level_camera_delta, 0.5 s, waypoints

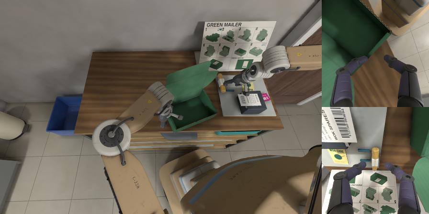R 402 678 457, -1 94 34, -100 -1 -1, 44, tips 0 -31 146, 0 30 147. L 42 719 267, 17 98 8, -40 14 -91, 39, tips 0 29 146, 0 -27 144. Base. Camera 810, 0 91 42, 100 0 0

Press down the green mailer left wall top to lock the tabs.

R501501502501499500499t500500500i500500500 L489465489496488487502t500500500i500498503 B500500500
